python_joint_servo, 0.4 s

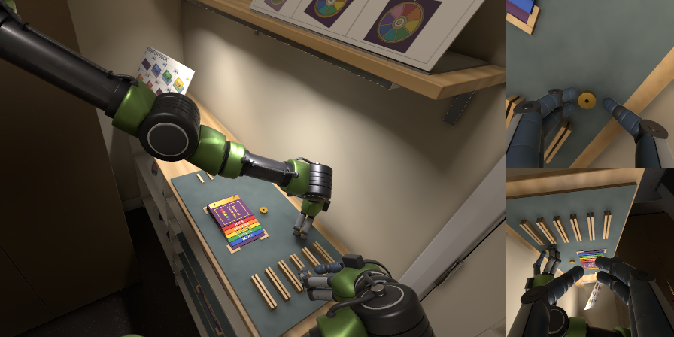R joints 15 10 104 -136 80 3, 560 -182 1053, -3 66 -75, -100 -5 0, 15, tips 0 -16 145, 12 16 147, -12 16 147. L joints -23 51 23 -37 -55 -111, 717 0 910, -3 -2 -100, 87 49 -4, 34, tips 0 26 145, 12 -25 146, -12 -25 146. Torso joints 735. Camera 263 -350 1527, 44 66 -61, 87 -48 11
right.servo_j([0.265, 0.171, 1.824, -2.371, 1.389, 0.060])
right.gripper.move(0.015)
right.move_thumb(0.000, -0.016, 0.145)
right.move_index(0.012, 0.016, 0.147)
right.move_middle(-0.012, 0.016, 0.147)
left.servo_j([-0.407, 0.883, 0.404, -0.638, -0.952, -1.929])
left.gripper.move(0.034)
left.move_thumb(0.000, 0.026, 0.145)
left.move_index(0.012, -0.025, 0.146)
left.move_middle(-0.012, -0.025, 0.146)
torso.move(0.735)

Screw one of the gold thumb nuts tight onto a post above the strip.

right.servo_j([0.265, 0.171, 1.825, -2.371, 1.390, 0.061])
right.move_thumb(0.000, -0.017, 0.145)
left.servo_j([-0.406, 0.877, 0.410, -0.627, -0.953, -1.938])
left.gripper.move(0.022)
left.move_thumb(0.000, 0.021, 0.145)
left.move_index(0.012, -0.018, 0.146)
left.move_middle(-0.012, -0.018, 0.146)
